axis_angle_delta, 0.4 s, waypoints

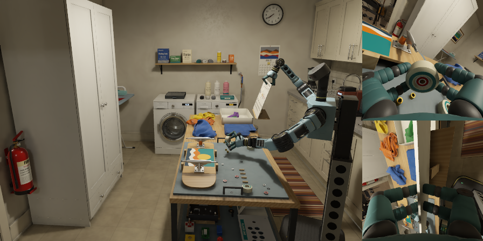R 483 -418 410, 42 13 -90, -86 -27 -44, 0, tips 19 -7 107, 19 5 108, -19 6 108, -19 -7 108. L 616 227 103, 100 -3 -6, 1 -82 57, 35, tips 19 26 111, 19 -26 111, -19 -25 111, -19 25 111. Base. Camera 54 1954 738, 45 -85 -26, -88 -47 -1

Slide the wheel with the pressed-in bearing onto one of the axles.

right position: 0.0 0.0 0.1; rotation: 0.41 -0.91 0.06 0.1; thumb: 0.0 0.9 -0.8; index: 0.0 -1.3 -0.9; middle: 0.0 -1.4 -1.1; ring: 0.0 1.7 -1.9
left position: 0.9 0.5 0.2; rotation: 0.36 -0.05 0.93 12.9; gripper: 2.1; thumb: 0.0 -0.8 -0.3; index: 0.0 1.5 -0.8; middle: 0.0 1.3 -0.6; ring: 0.0 -1.3 -0.6
base: 0.0 0.0 0.0
